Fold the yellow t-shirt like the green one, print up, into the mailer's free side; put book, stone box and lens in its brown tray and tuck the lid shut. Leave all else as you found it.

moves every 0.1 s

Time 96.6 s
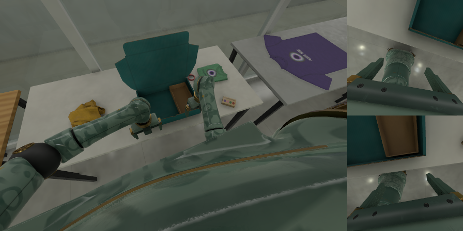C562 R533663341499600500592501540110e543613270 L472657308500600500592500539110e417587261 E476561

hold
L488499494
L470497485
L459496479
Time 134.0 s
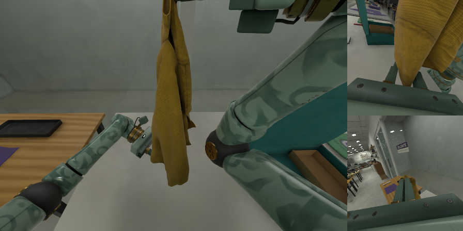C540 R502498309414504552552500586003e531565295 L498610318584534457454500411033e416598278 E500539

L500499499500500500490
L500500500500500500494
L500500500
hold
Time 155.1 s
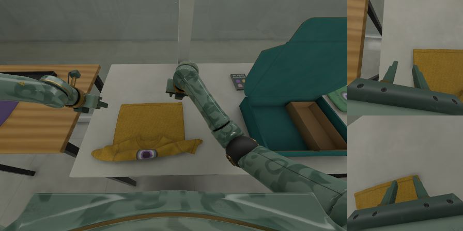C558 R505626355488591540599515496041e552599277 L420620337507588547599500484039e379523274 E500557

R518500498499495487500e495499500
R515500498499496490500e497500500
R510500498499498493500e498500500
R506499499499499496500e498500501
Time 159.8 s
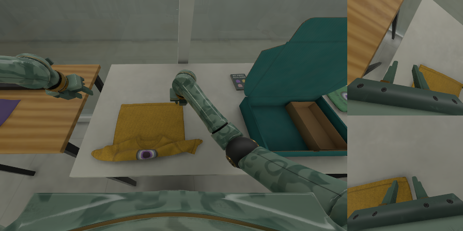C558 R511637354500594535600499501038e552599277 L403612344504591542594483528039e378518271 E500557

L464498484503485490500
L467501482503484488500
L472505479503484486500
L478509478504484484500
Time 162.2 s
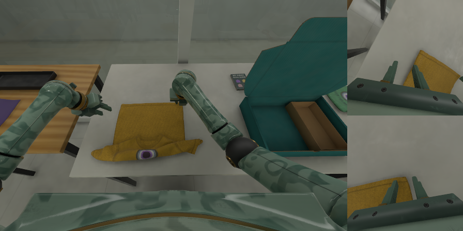C558 R511637354500594535600499501038e552599277 L423633337524592532590467527039e386589251 E500557

L521490520501512514500e522506532
L519488519502510514500e520503530
L517486518502509512500e518500527
L514485516502508511500e516499524
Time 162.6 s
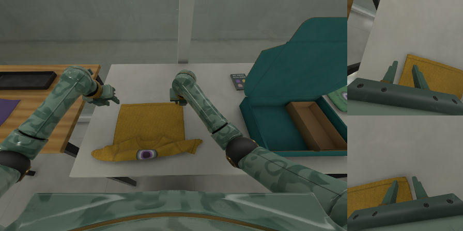C558 R511637354500594535600499501038e552599277 L432627347509595532599488509039e395591264 E500557

L511485514502507510500e514498520
L509487511502505508500
L507490509502503505500
L505493505501502503500
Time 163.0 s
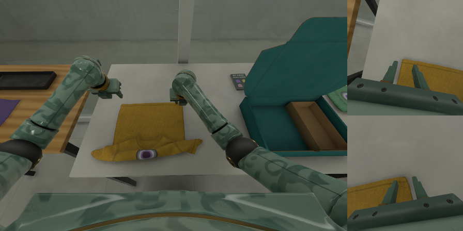C558 R511637354500594535600499501038e552599277 L435622352500594534600499502039e400589271 E500557

L502497502
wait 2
L500499499
hold
L500504499
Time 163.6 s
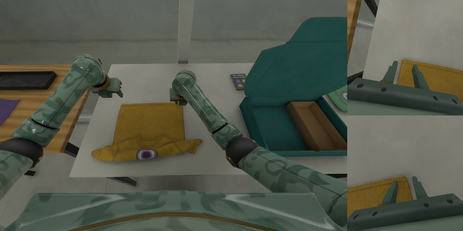C558 R511637354500594535600499501038e552599277 L436622352500594534600499502039e400589272 E500557

R500501500499499502500 L500515499500501500500
R500502499 L500523499501501499500
R500502499500499502500 L500524499501501498500
R499502499500499503500 L499524499500501498500
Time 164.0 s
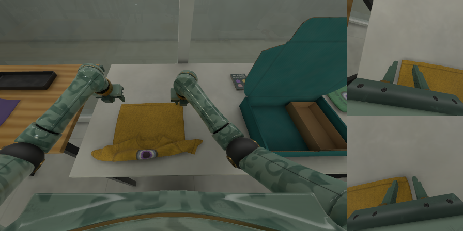C558 R511638354497594534600502502038e553600276 L435630352502594534600498500039e401592269 E500557

R499502500500499503500 L499524499500501498500
R500502500500499502500 L499519499501501498500
L499509499
L500502499500500500500
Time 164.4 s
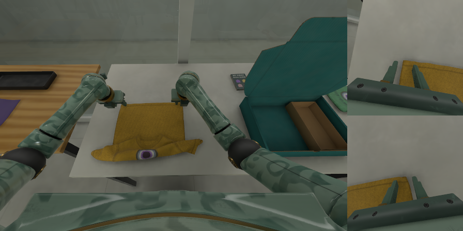C558 R511639354494594534600505503038e554600276 L435639351505594535600495499039e401594267 E500557

hold
hold
hold
hold
L500498500
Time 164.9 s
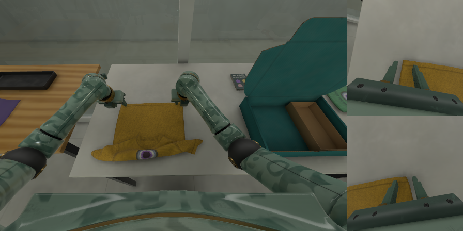C558 R511639354494594534600505503038e554600276 L435639351504594534600496499039e401594267 E500557

hold
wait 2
R500500499 L501500499
R499502498 L501502499
R499504498 L501505498
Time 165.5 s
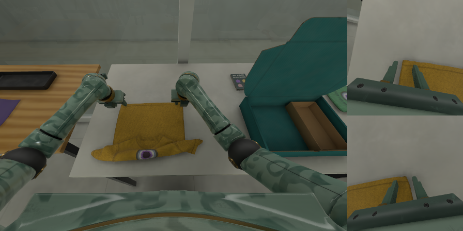C558 R511639354494594534600505503038e554600276 L435639351505594534600496499039e401594267 E500557

R499505498 L501505498
R500504498 L502505498
R500504499 L502505499
R500504499 L501504499
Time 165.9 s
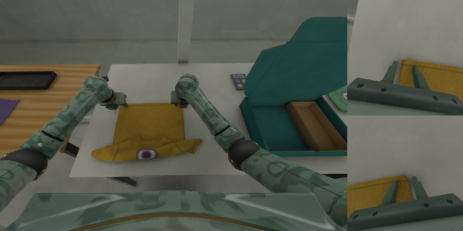C558 R510641353494594534600505503038e554601275 L436641351504594534600496499039e402595266 E500557

R500504499 L500504499
R500504500 L500504499
R500504500 L500504500
R500500499 L500499500
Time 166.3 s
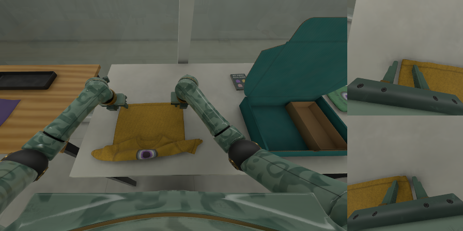C558 R510643353494594534600505504038e554601276 L436643351505594535600495499039e402595266 E500557

hold
R500500500
hold
hold
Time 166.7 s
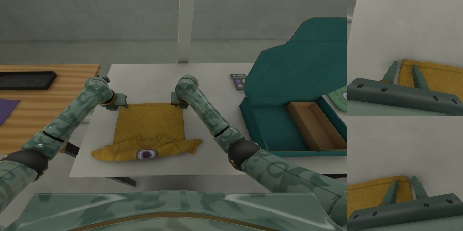C558 R510642353494594534600505503038e554601275 L436642351505594534600495499039e402595266 E500557

hold
hold
R500501500 L500501500
hold
L500502500
R500502501
L500502500
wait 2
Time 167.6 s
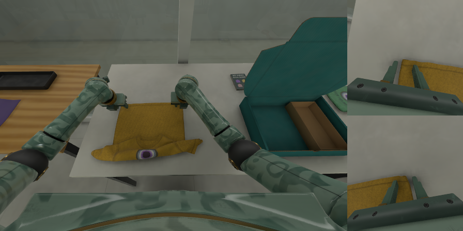C558 R510643353494594534600505503038e554601276 L436643351505594535600495499039e402595266 E500557

R499502500500501500494 L500503501500500500494
L501503501
R498502500500500500489 L502502500500500500494
R497502500 L502502500
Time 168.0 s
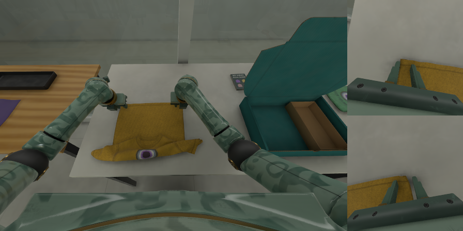C558 R510643353494594534600505503038e554601275 L436643351505594535600495499027e402595266 E500557

R497502500500500500483 L502503500499500500494
R499502500
R499502500500500499494 L502502500500500500495
R498502500 L503502500
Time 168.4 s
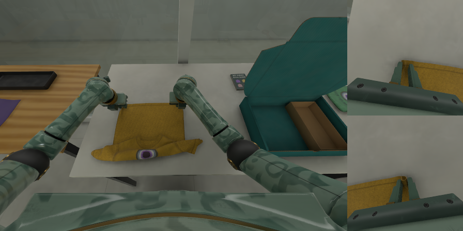C558 R509642353494594534600505503015e553601275 L437643351505594535600494499016e403595267 E500557

R498502501500500500495 L502503500500499501494
L502503500
R499503500499500499497 L502503500499500500497
R498502500 L502503500
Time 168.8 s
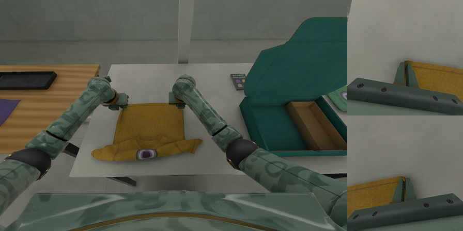C558 R508642353495594534600505503006e552600276 L438642351505594534600495500006e403596267 E500557

R498502500500500500495 L502503500500500500495
R498503500
R499503500 L502503499
R499502500
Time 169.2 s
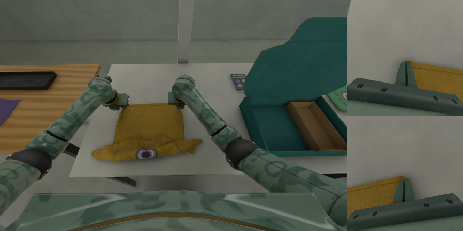C558 R507642353494594534600505502003e552600276 L439642351505594535600495500002e404596267 E500557

hold
hold
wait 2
R500495497501500498500 L501495498500500502500
R500487495502500497500 L501487497501500503500
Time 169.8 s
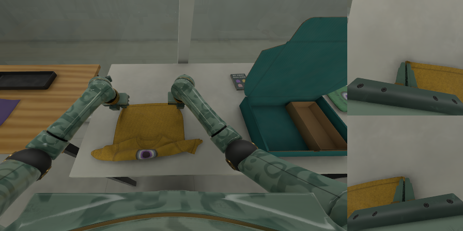C558 R507641352496594535600504503003e552600275 L439641350503594535600497500002e404596267 E500557

R500481494502501496500 L500482497502499503500
R501479493502501496500 L501479496502499503500
R504472492506499498500 L504471494506501502500
R507464491510497500500 L507463492510503501500
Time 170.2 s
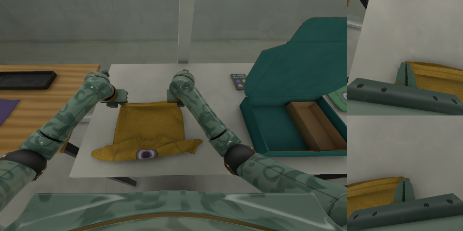C558 R508629349498591542600500503003e551602272 L440629348500591542600500499002e402595266 E500557

R508460490512497501500e511508489 L508460490511504500500
R508459490512497501500e511507492 L509460490511504499500
R508460491511496501500e509506493 L509460490511504499500
R508460491511496500500e507504494 L508460490512504500500
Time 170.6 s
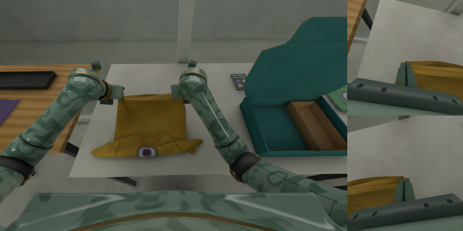C558 R512612345494582557600501509003e555606268 L444611344504582557600500493002e396593262 E500557

R508459490512496500500e507503495 L508459490512503500500
R508459489512497501500e506502497 L509459490511503499500
R508459490512497501500 L509460491511504499500
R508459491511496501500 L509459492512504499500
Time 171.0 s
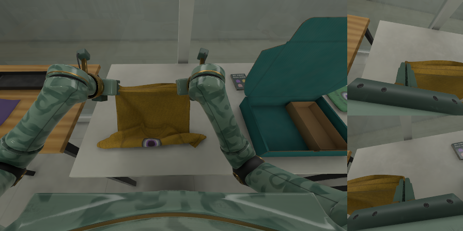C558 R516593341490570571599500514003e558607266 L447593340508570571599500488002e393591262 E500557

R508458496510497501500 L509458496511503499500
R508457501510498502500e499493512 L509457501510502499500
R508457504510498502500e500490516 L509457504509502498500
R508457504510498502500e498489516 L508457504509502498500
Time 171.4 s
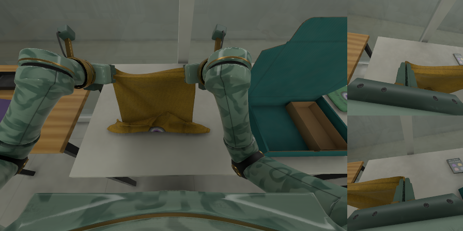C558 R519574341485558580598500518003e557604270 L451574340512559580599500485002e394587267 E500557

R508456503510498502500e495488517 L508456503510502498500
R509456503510499502500e495487518 L509456502510502498500
R508456503509498502500e496485518 L509456503510502499500
R508456503509498502500 L509456503510502499500
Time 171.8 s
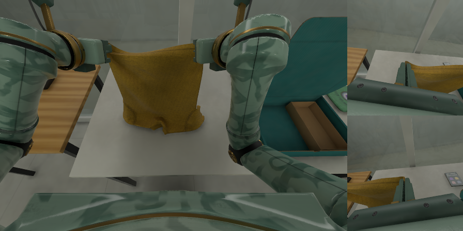C558 R523555342481546587598501521003e554598278 L455555341516546588598500482002e397582276 E500557

R509456503510498502500 L509456503509502498500
R509456503510498502500 L509456502509502498500
R508455503510498502500 L508456503510502498500
R508455502510498502500e502478520 L508456503510502498500
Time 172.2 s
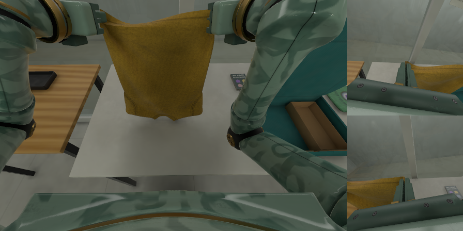C558 R526535344477532592597500524003e553590287 L459536343520532593598500479002e400574285 E500557

R508456502510498502500e505477520 L508456502510502498500
R509456502510498502500e505476519 L509456501510502498500
R509456502510498502500e506475517 L509455502510502498500
R508459502509499502500e507476515 L508458501509502498500
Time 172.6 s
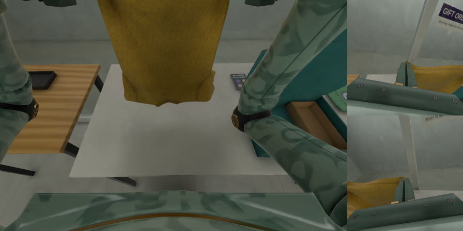C558 R530518345474520595596499527003e554579295 L462518344523520595597500477002e405565293 E500557

R505474500 L505475500506502499500
R502491499502499501500 L502492500
L499499500
hold
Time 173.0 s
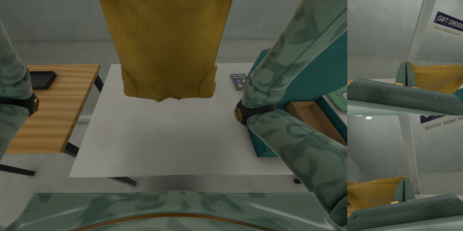C558 R531512345473514595596500527003e556575297 L463512344525515596597500475002e407562295 E500557

hold
hold
L500500499
R500501499
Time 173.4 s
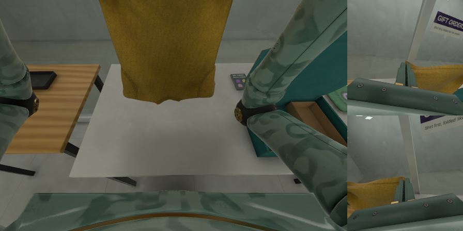C558 R531512345473515595596500527003e555575297 L463512344525515596597500475002e407562295 E500557

L500500499
hold
hold
hold
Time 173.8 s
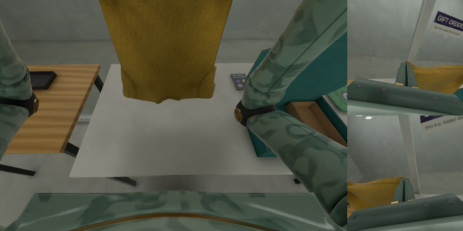C558 R531512345473515595596500527003e556576297 L463512344525515596597500475002e407562295 E500557

E500491
E500471
E500450
E500443
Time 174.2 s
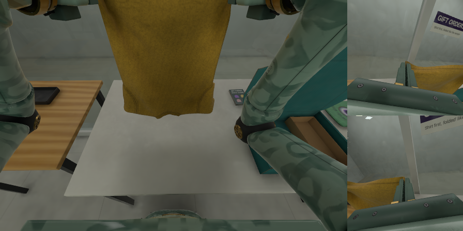C551 R531515343473515595596500528003e555579296 L463515342524515596597500475002e407565293 E500550

E500457
hold
hold
hold
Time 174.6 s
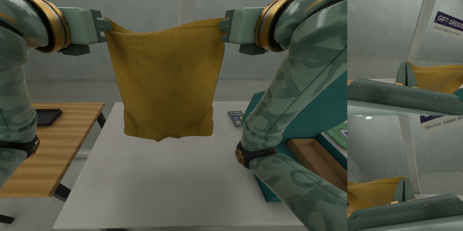C544 R531518342473515595596500528003e555581295 L463518341524515596597500475002e407568292 E500543

hold
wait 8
B497500500
B488500500
B475500501
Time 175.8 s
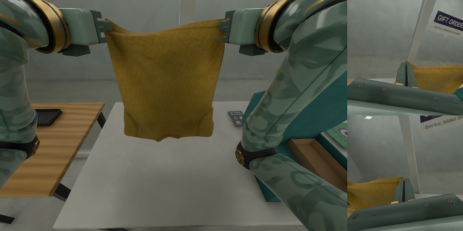C544 R531518342473515595596500528003e555581294 L463518341524515596597500475002e407568291 E500543

R500497495 B463500501
B453500501
B446500502
B441500502
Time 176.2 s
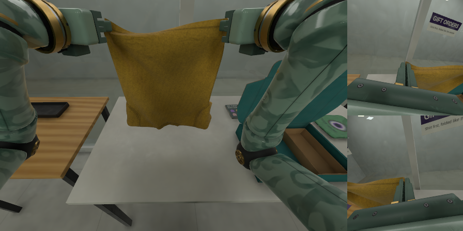C544 R531518343473515595596500528003e555581295 L463518341524515596597500475002e407568292 E500543

B438500502
B437500502
B439500502
B444500501
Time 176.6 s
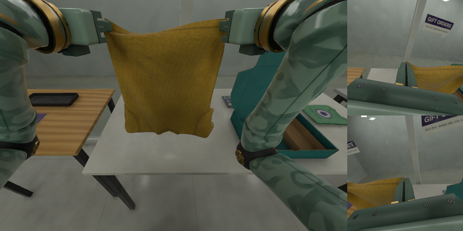C544 R531517343473514595596500528003e555581295 L463517341524515596597501475002e407568293 E500543

B451500501
B460500501
B471500501
B483500501
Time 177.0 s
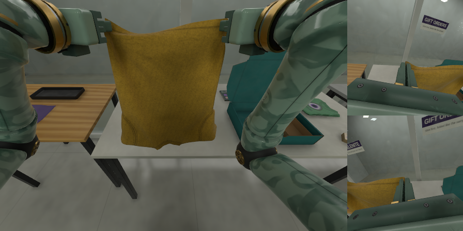C544 R531517343473514595596500528003e555581296 L463517341524514596597501475002e407568293 E500543

hold
hold
hold
hold
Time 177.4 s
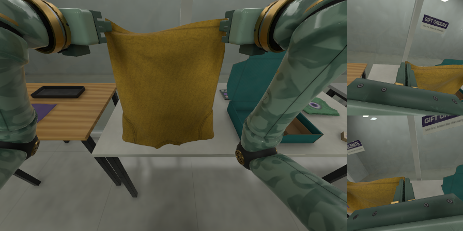C544 R531518343473515595596500528003e555581294 L463518341524515596597500475002e407568292 E500543

hold
hold
hold
hold
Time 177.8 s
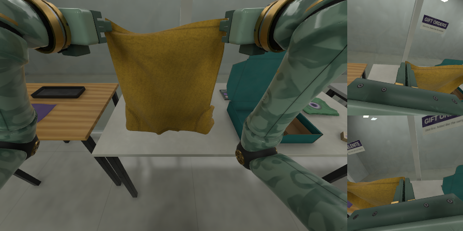C544 R531518343473515595596500528003e555581295 L463518341524515596597500475002e407568292 E500543

hold
hold
hold
hold
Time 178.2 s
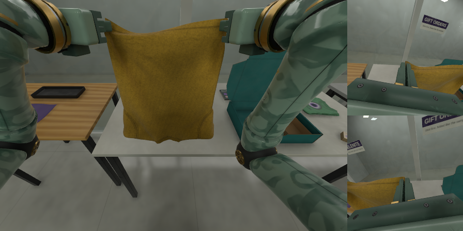C544 R531518343473515595596500528003e555581295 L463518341524515596597500475002e407568292 E500543

hold
hold
hold
hold
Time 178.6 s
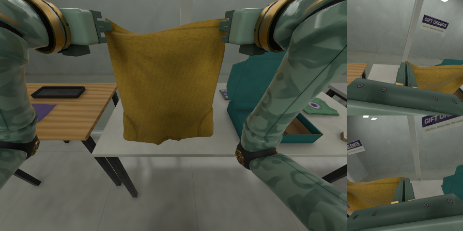C544 R531518343473515595596500528003e555581295 L463518341524515596597500475002e407568292 E500543

hold
hold
hold
hold
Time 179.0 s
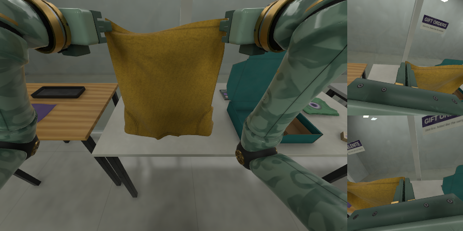C544 R531518343473515595596500528003e555581295 L463518341524515596597500475002e407568292 E500543

hold
hold
hold
hold
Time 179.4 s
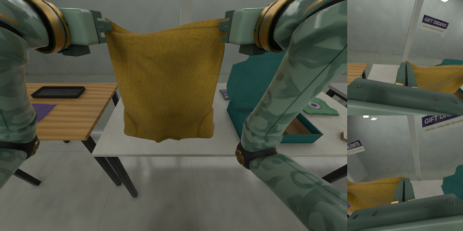C544 R531518343473515595596500528003e555581295 L463518341524515596597500475002e407568292 E500543

hold
hold
hold
hold
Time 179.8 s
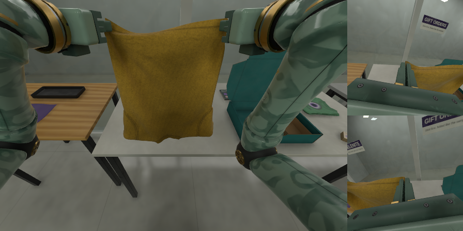C544 R531518343473515595596500528003e555581295 L463518341524515596597500475002e407568292 E500543

hold
hold
hold
hold
